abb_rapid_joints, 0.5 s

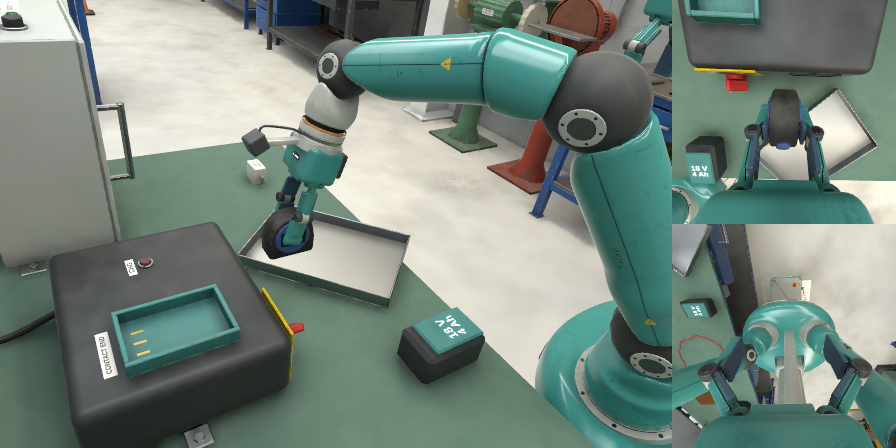R joints -56 22 61 -12 114 53, 303 17 382, 0 0 -100, 0 -100 0, 96. L joints 25 16 81 -36 70 73, 435 541 158, 0 30 -95, 100 0 0, 32. Torso joints 506. Camera -67 799 548, 69 -47 -56, -50 -86 10
T_ROB_R: MoveAbsJ [-56.2,21.8,61.0,-12.0,113.7,53.0], vmax, fine, tool0;
T_ROB_R: g_MoveTo 96.0;
T_ROB_L: MoveAbsJ [25.2,15.9,80.5,-36.0,69.7,73.2], vmax, fine, tool0;
T_ROB_L: g_MoveTo 31.5;
Set_torso [506.0];

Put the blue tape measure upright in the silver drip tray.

T_ROB_R: MoveAbsJ [-56.1,21.8,61.1,-12.0,113.6,53.0], vmax, fine, tool0;
T_ROB_L: MoveAbsJ [11.4,20.4,88.1,-39.6,68.4,92.4], vmax, fine, tool0;
T_ROB_L: g_MoveTo 23.0;
